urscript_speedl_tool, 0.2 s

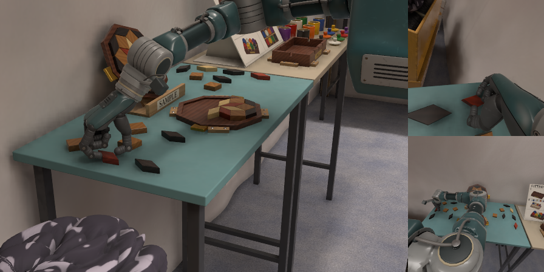R -194 474 999, 0 100 0, -91 0 -42, 14, tips 17 26 106, 18 65 108, 6 43 74, -10 40 66, -22 39 59. Base. Camera 479, 0 39 92, 100 -1 0

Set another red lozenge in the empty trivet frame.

speedl(in_tool([0.000, 0.000, 0.000, 0.00, 0.00, 0.00]), a=5)
rq_move(233)
set_thumb([-0.001, 0.015, 0.001])
set_index([-0.001, -0.020, 0.000])
set_middle([0.000, 0.000, 0.000])
set_ring([0.000, 0.000, 0.000])
set_little([0.000, 0.000, 0.000])
set_base([0.000, 0.000, 0.00])
